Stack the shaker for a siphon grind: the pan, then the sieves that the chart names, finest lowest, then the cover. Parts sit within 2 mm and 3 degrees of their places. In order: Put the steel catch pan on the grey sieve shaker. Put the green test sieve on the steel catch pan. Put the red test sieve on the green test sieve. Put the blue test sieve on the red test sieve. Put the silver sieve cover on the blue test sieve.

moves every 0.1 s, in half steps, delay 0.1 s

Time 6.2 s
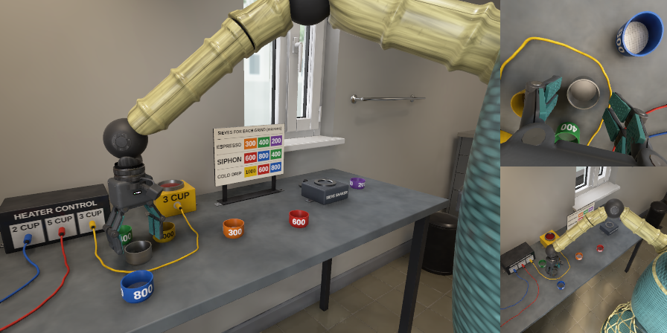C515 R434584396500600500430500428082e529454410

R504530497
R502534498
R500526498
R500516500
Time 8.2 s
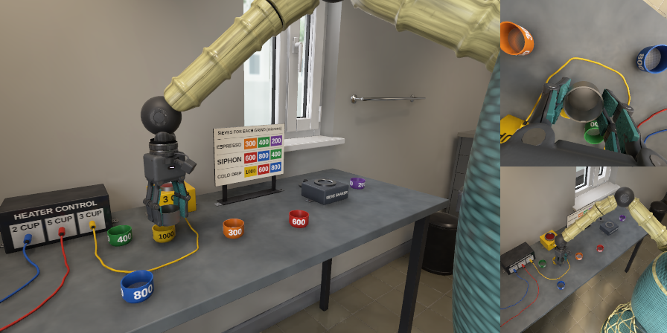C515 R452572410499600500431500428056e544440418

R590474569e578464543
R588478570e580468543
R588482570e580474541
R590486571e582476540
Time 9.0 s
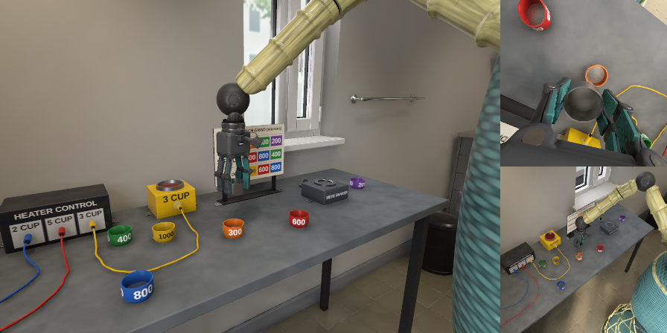C515 R490565439500600500430500428056e579428436

R590496569e584494532
R590496569e584498530
R588498570e583500526
R588500570e582502524
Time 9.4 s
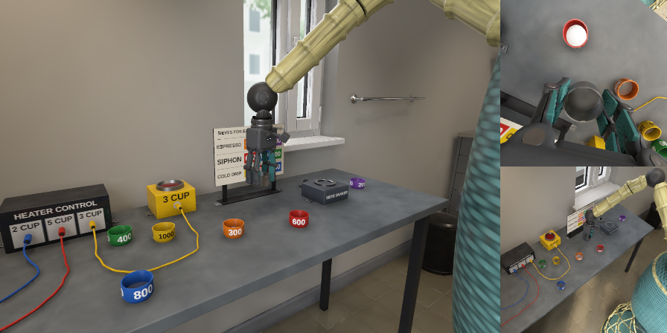C515 R509564455500600500431500428056e598427443

R588502570e582506524
R590502569e582508522
R589506568e582512520
R587506568
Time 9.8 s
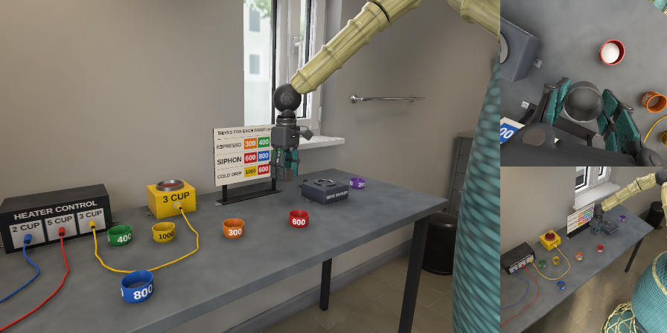C515 R529564470500600500431500428056e616428449

R588508570
R588508570e579520515
R588510570e580526514
R587514568e574526511
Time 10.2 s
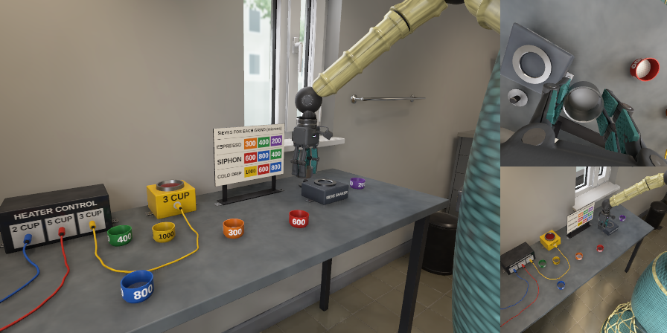C515 R548566485500600500430500428056e634432452

R587518568e568528511
R580520563e561528508
R563524548
R543524532
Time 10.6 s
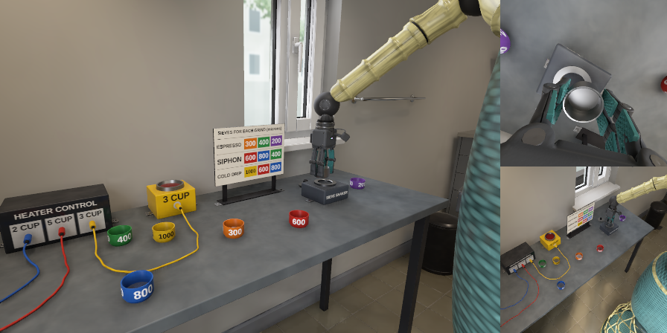C515 R566571499500600500430499428056e650438454

R519514514
R505504503
hold
R498498498
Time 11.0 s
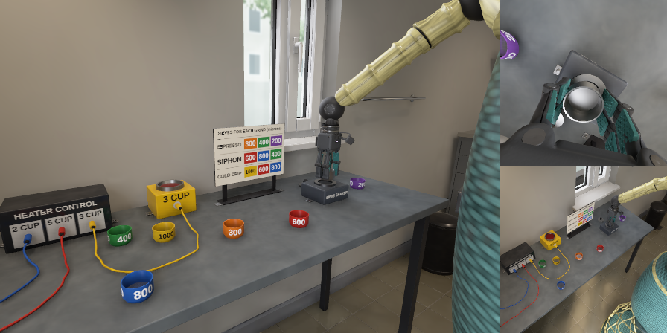C515 R570573502500600500430500428056e653441455

hold
hold
R498498498
R496496499
hold
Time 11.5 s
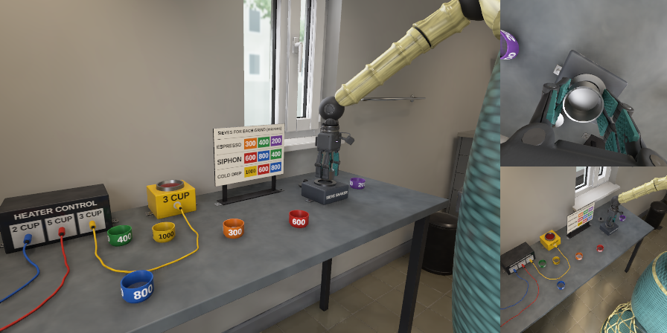C515 R570574502500600500430500428056e653441455

hold
R500500498
hold
R499504496
R496514493
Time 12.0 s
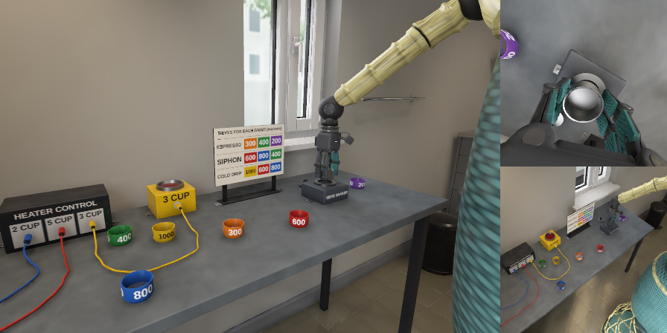C515 R569573502500600500430500428056e652441455

R494522493
R495524495
R497518496
R500514498
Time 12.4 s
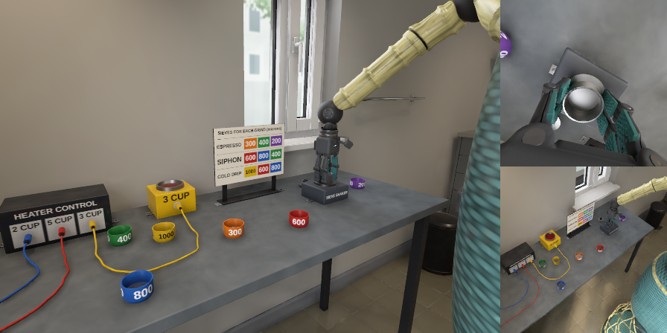C515 R569578501500600500430500428056e650442456

R500514498
Re503510505
hold
hold
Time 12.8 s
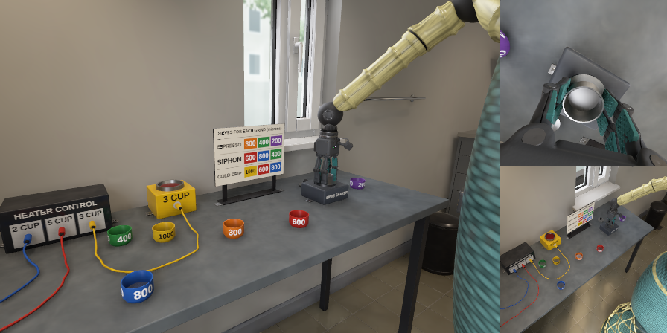C515 R569578501500600501430501428056e649442457

R502502498
R501492496
R499482496
R499476496
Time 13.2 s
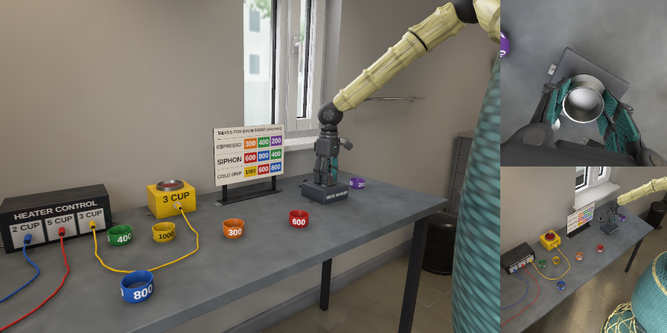C515 R569578501500600500430500428056e650442457

R499482496
hold
hold
hold
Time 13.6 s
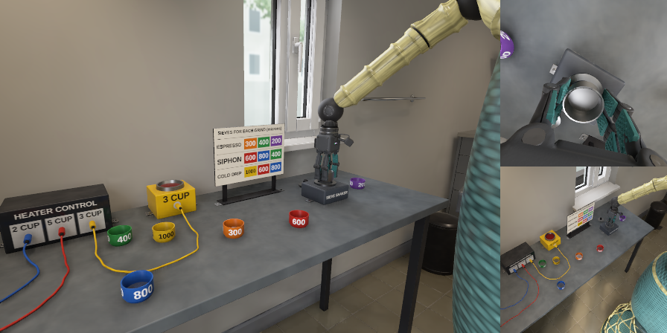C515 R569575500500600500430500428056e651441456

hold
hold
hold
R500498500
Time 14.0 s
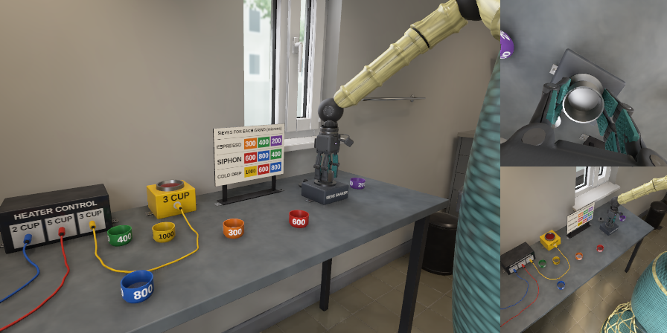C515 R569575501500600500430500428056e651441456

hold
hold
R500498498
R500506498
R498518500
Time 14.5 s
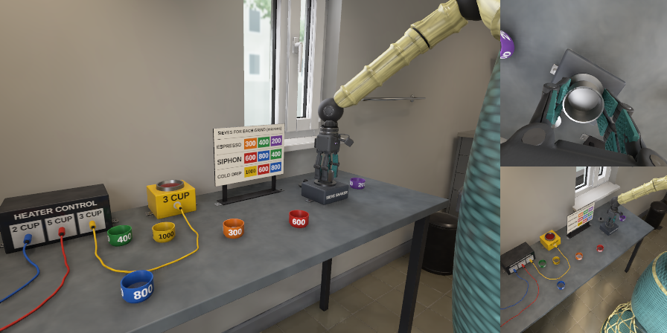C515 R569575501500600500430500428056e651441456

R498526500
R498522500e496514509
R500514498
R500512498
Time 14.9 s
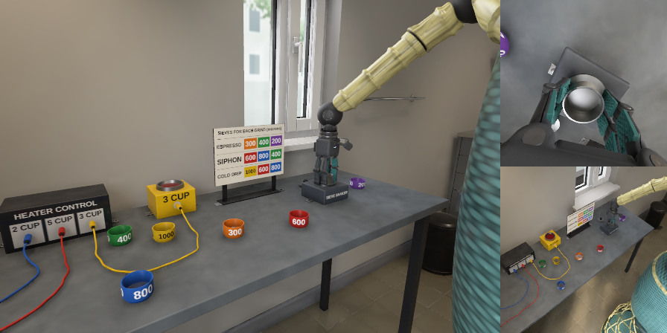C515 R569578501500600500431500428056e650443457

hold
hold
R500502498
R500492498
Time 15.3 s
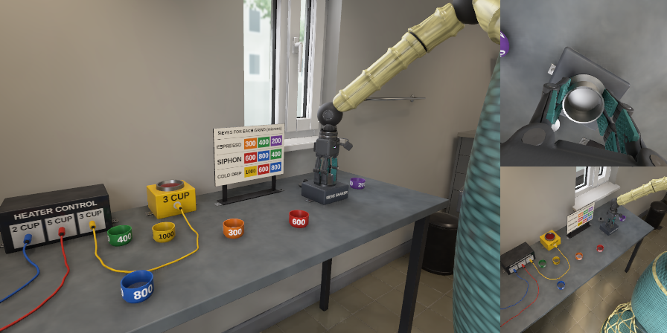C515 R569578501500600500431500428056e650443457

R500482498
R500476498
R500484498
hold
